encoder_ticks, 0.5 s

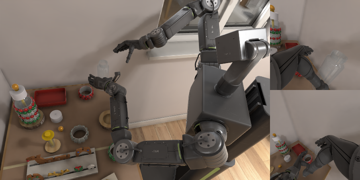R joints -19 133 25 134 -126 38 -30, 501 -170 340, 39 59 -71, 83 -56 0, 81, tips 13 -10 103, 18 89 104, 3 90 105, -11 90 102, -24 88 86. L joints 55 10 -68 87 10 -46 118, 600 -150 169, 23 -84 -49, -97 -26 -2, 81, tips 13 19 98, 18 -98 99, 3 -99 100, -11 -99 97, -24 -96 80. Torso joints 676. Base. Camera 321 537 915, 7 -66 -74, -96 -26 14
1836,3563,2333,3577,611,2485,1706,81,13,-10,103,18,89,104,3,90,105,-11,90,102,-24,88,86,2670,2160,1276,3040,2158,1520,3390,81,13,19,98,18,-98,99,3,-99,100,-11,-99,97,-24,-96,80,676,0,0,2048

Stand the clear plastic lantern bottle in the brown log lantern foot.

1838,3563,2333,3576,613,2484,1705,81,13,-10,103,18,89,104,3,90,105,-11,90,102,-24,88,86,2672,2085,1269,2941,2124,1547,3398,81,12,20,98,18,-98,98,3,-99,99,-11,-99,97,-24,-96,80,675,0,0,2048
